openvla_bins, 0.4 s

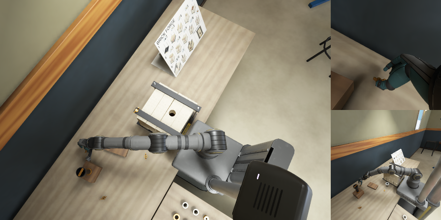R -458 221 1178, -20 56 80, -84 -52 14, 21, tips 13 16 105, 13 63 106, 5 36 62. Base. Camera 1243, 0 -27 -96

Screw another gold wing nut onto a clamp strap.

128 128 129 128 128 128 65 128 128 128 128 128 128 128 128 128 128 128 128
